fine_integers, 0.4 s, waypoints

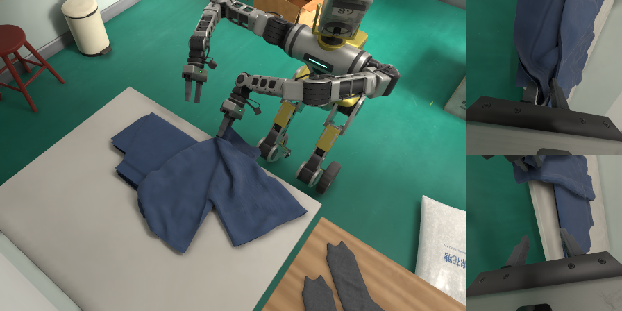R 432 -337 69, 66 36 -66, 71 0 71, 60. L 472 -161 30, 79 8 -61, 61 0 79, 24. Base. Camera 1097 340 1052, -46 -33 -82, -60 80 2
43248,-33731,6864,17044,19977,11108,6023,47162,-16093,2999,16587,17325,8969,2427,0,0,0

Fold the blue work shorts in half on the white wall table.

43229,-33777,6820,17042,19977,11108,6023,44353,-16000,4304,16529,17279,8942,3386,-19,-1,0
